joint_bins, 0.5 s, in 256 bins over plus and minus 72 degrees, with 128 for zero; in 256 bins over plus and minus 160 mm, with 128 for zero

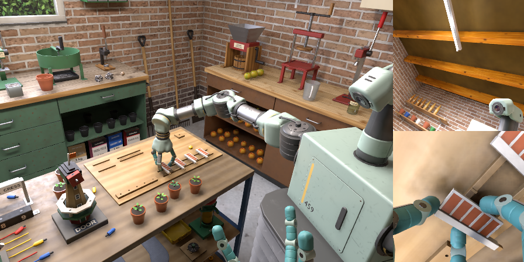R joints 79 81 -103 64 -102 78 15, 368 -684 42, 2 1 -100, -56 83 -1, 41, tips 0 -31 148, 28 18 147, -18 10 148. L joints 15 22 -10 135 -30 35 -89, 340 115 475, 5 -56 82, -6 82 57, 142, tips 0 82 147, 71 -41 147, -71 -41 147. Torso joints 401. Base. Camera 557 379 813, -27 -84 -48, -96 28 5

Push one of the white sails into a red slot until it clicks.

124 139 138 140 160 90 123 47 128 128 128 128 128 128 128 128 128 128 128 128 128 128 128 128 255 128 128 128 128 128 128 128 128 128 128 128 128 128
